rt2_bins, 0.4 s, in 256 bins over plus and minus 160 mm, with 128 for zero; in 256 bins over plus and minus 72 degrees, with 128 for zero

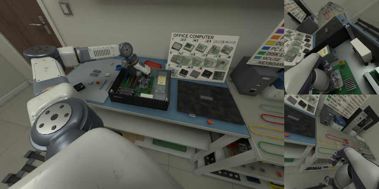R 420 -270 187, 0 0 -100, 100 0 0, 37, tips 15 20 124, 24 73 125, 6 73 125, -10 40 66, -22 39 60. L 467 406 66, -1 0 -100, -64 77 1, 5, tips 15 -32 124, 15 -60 126, 7 -44 63, -10 -42 57, -22 -42 51. Base. Head 45 48. Camera 105 56 507, 47 48 -74, 71 -70 0

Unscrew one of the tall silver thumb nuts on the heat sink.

0 128 128 128 128 128 128 156 128 128 128 128 128 128 128 128 128 128 128 128 128 128 128 128 128 128 128 128 188 255 128 128 128 128 128 128 128 128 128 128 128 128 128 128 128 128 128 128 128 128
